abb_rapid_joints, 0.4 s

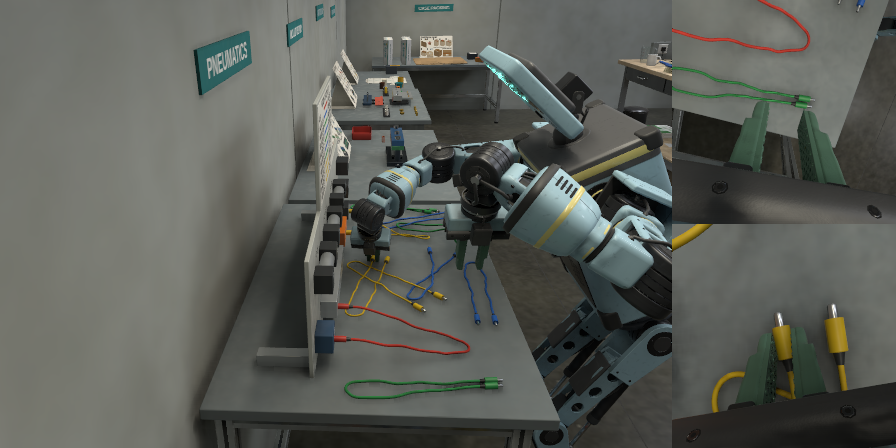R joints 115 1 -108 54 86 -101 152, 585 -111 15, -8 -49 -87, -99 15 0, 14. L joints 140 78 -83 103 115 -109 -54, 407 416 280, 2 -25 -97, -100 -5 -1, 26. Torso joints 409. Base. Camera 595 1331 761, 6 -91 -40, -100 -6 -2
T_ROB_R: MoveAbsJ [114.8,0.5,-108.0,53.8,85.6,-100.7,151.6], vmax, fine, tool0;
T_ROB_R: g_MoveTo 13.7;
T_ROB_L: MoveAbsJ [139.9,77.8,-83.4,103.0,115.3,-109.0,-53.6], vmax, fine, tool0;
T_ROB_L: g_MoveTo 26.1;
Set_torso [409.1];
Set_base [0.0,0.0,0.0];

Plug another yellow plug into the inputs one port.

T_ROB_R: MoveAbsJ [117.8,1.6,-107.3,56.1,86.9,-102.6,151.8], vmax, fine, tool0;
T_ROB_R: g_MoveTo 0.0;
T_ROB_L: MoveAbsJ [140.0,77.8,-83.3,103.0,115.4,-109.1,-53.6], vmax, fine, tool0;
